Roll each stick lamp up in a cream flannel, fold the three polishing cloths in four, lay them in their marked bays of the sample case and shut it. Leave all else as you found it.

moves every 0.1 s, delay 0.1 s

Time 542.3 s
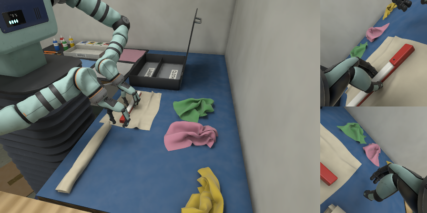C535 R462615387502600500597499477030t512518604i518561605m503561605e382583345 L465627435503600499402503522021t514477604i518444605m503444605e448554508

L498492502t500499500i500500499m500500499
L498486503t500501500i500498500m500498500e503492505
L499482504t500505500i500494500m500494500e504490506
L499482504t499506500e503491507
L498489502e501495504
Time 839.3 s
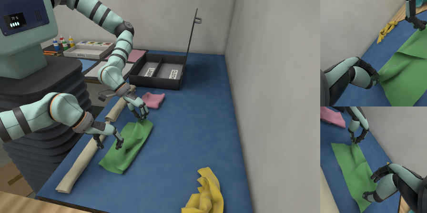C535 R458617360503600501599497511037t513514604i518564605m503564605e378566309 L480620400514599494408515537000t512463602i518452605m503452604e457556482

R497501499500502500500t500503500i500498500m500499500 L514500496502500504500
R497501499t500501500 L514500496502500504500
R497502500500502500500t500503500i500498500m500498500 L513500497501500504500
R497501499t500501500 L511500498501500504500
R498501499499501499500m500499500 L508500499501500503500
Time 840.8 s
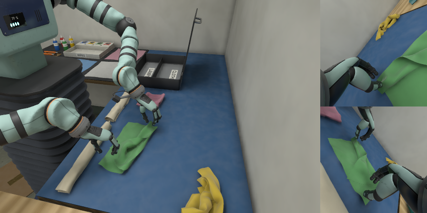C535 R456621358503600501600497503030t513518604i518561605m503561605e374568310 L490621397504600499407504538019t513476605i518445605m504445605e460551476

R499500500499501500500 L498486502m500495500
R499500499499502500500 L497483504500502500500
R498500500i500499500m500499500 L496482504500503500500
R498500500500501500500t500501500 L494488504
L493495504500502500500
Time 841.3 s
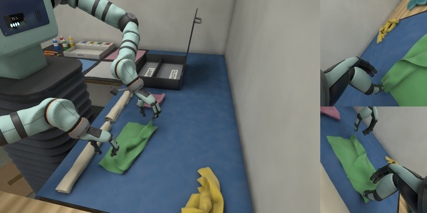C535 R455622357503600500600497501029t513518604i518560605m503560605e373569311 L489615398504600498409504541032t512483605i518438605m503439605e463547479

R498500500500501500500 L491500503
L489503504500502500500
R499499500500501500500 L487504505
R499499500500502499500i500499500m500499500 L485505505500501500500
R499500500t500501500 L484506505500502500500e497504503
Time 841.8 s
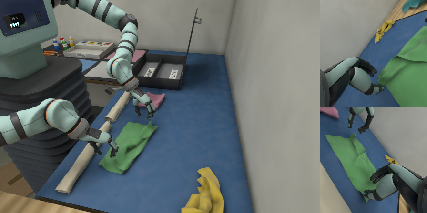C535 R455622357503600500600497499028t513519604i518560605m503560605e372570311 L483616400503600498410504543032t512483605i518438605m503439605e462549482

R498500500500501500500 L484507506e497504503
L484506505500501500500
R499499500 L484506505500501500500
R499499500500501500500 L485506504500501500500
Rm500499500 L486505504500501500500
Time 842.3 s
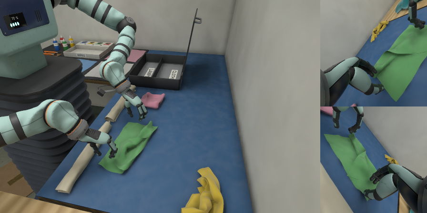C535 R455623357503600500600497497027t513520604i518559605m503559605e371570312 L474620403504600498411504546032t512483605i518438605m503439605e459552484

R499499500t500501500 L488504504500501500500
R499500500 L490503504500501500500
L494501502
hold
hold
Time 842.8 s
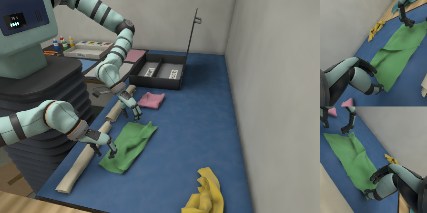C535 R454623356503600500600497497025t513520605i518559605m503558605e371570312 L470622404504600498412504547032t512483605i518438605m503439605e457555486

R497500499500503500500i500499500 L499501500
R494502498500506500500i500499500 L498504500500499500500
R494503498500506500500t500505499i500497499m500498499 L498506499499497499500
R495504498499506499500t499500500i500499500m500499500 L499507499499497499500
R496506499499505500500t499501500 L499507499500497500500e498504494
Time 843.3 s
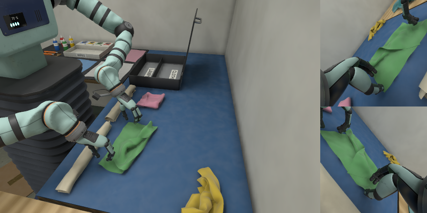C535 R453625355503600500599497489022t513522604i518557605m503557605e369572313 L469625403504600498411505545032t512483605i518438605m503439605e456557485

R498507500500503500500 L498507499e498503494
R499507500500502500500 L498506499500498500500e497504495
R499505501500502500500 L499504499
R499502501 L499502500
hold
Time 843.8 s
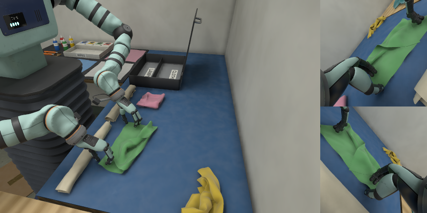C535 R452629355503600500599497484023t512522604i518557605m503557605e367574316 L469629402504600498409504542032t512483605i518438605m503439605e455559483

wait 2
R499499501
R499500501 L500500500
L499501500
L499502501
R500500500
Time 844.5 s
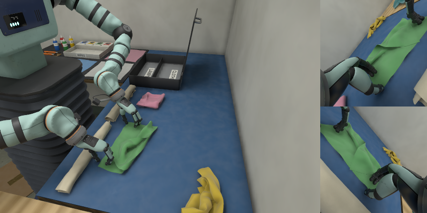C535 R452629355503600500599497484023t512522604i518557605m503557605e367574317 L469629402504600498409504542032t512483604i518438605m503439605e454559482

L500501501500499499500t501500500
L500500501
Lt501499500i500501500
R500500500i500499500
L500501500t501494499i500504499m500502499
Rt500501500 Lt501490498i500506499m500503499
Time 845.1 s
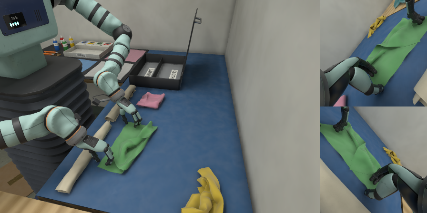C535 R452629355503600500599497484023t512521604i518557605m503557605e367574317 L469629402504600498409505541032t512483604i518439605m503439605e454559482

Lt502487498i500507499m500504499
Rt501505499i500497499m500498499 L501500500t502486498i500506499
R501500500t501509498i500495499m500497499 Lt501489498i500505499m500504500
Rt501513497i500492498m500496499 Li500505499m500504500
R501500501t501513496m500496499 L500500501t500499500i500502500
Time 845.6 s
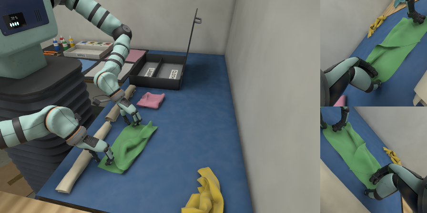C535 R452629355502600500599498484020t513523604i518554605m503556605e367574317 L469630402505600498409505541013t514470602i518447604m504443604e454559482

Rt501507498 Lt499502501
R499499501t500502500i500499500m500498500 Lt499504502i500498501
Rt500497502i500501501m500500501 Lt499504502
R499500501t499496502i500502501 L499500501t499504502m500501501
hold
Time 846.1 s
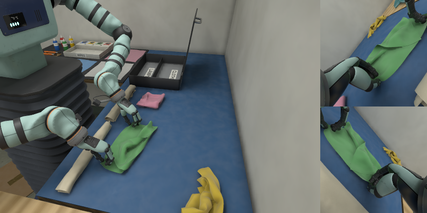C535 R453630355503600500599497484005t514533602i518549604m503552604e368574317 L470630402505600498409505541009t514469603i518448604m504446604e454559482

Rt500497501m500499501 Lt499505501
Lm500501500
Rt500496501i500501501m500500501
Ri500502501 Lt499505501i500499500m500500501
R499500501t499495501i500503501m500502501 L499501501t499507502i500497501m500498501
Rt499495501i500504500 L499500501t499508502i500496501m500497501
Rt499495501m500502500 Lm500497500
Rt499495501i500503500m500503500 Lt499509501m500496500
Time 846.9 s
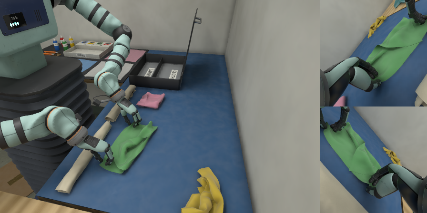C535 R453629355503600499599497484011t513529604i518552605m503552605e368574317 L470629402505600498409505541013t513471603i518445605m504446605e454559482

Rt499494502 Lt499510501
Rt500494502m500503501 Lt499511501m500499500
Rt500496501i500499500m500500501 Lt499510502i500501500m500501500
Rt500501500m500499500 L499501501m500502500
R499500500t501506498i500496499m500497499 Lt500504502i500502500m500502500
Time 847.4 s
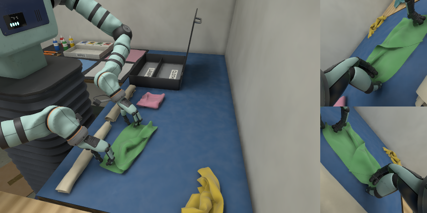C535 R453629355503600500599497484014t513528604i518554605m503555605e368574317 L470629402505600498409505541019t513475604i518444606m504443605e454559482

Rt501509498i500495499m500496499 L499501501t500500501i500503499
R500500500 Lt501495499i500506498m500502499
L500501501t501489497i500509498m500504499
Rt500501500 Lt500501500i500498500m500501500
Rt499498501i500500501
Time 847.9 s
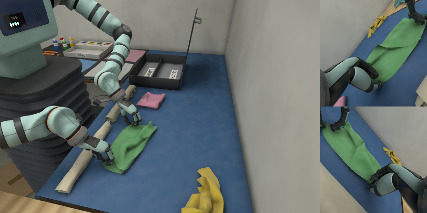C535 R453630355503600500599497484002t514536602i518549604m503552605e368574317 L470629402505600498409505541009t513471603i518452604m504447604e454559482

Rt499497501i500501501 Lt499507502i500494502
Rt499496501m500499500 Li500498501m500500501
Lt500502501
Rt500496501 L499500501t500495499i500505498m500503499
Rt500496501m500499501 Lt501490497i500508497m500505498
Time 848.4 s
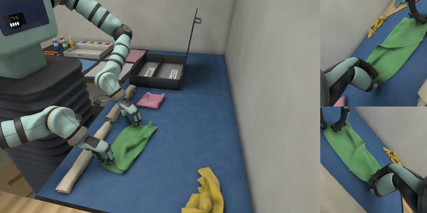C535 R453630355503600500599497484005t513532603i518549605m503552605e368574317 L470629402505600498409505541012t513471604i518446605m504447605e454559482

Rt500497501m500500501 L500500500t501490497i500508498
R500500500t500499500 Lt501492497
Rt500505499i500497499m500499499 L501499500m500502500
Rt501510497i500494498m500498499 L501499500t500495499i499503499m500502500
R500499501t501512496i500493498m500497499 L501500500i499504499
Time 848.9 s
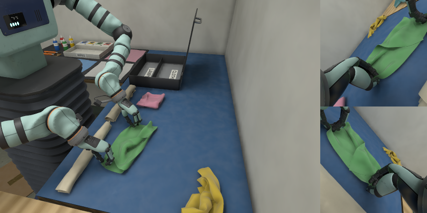C535 R453629355503600500599497484006t513531604i518549604m503551605e368574317 L471630402505600498409505541000t514464602i518453604m504452604e454559482

Rm500497499
Rt501508497 Lt501494498i500504499m500502500
R500499500i499495498m500498499 Li500505499
hold
hold
Rt501508497 Lt501492497i500505498
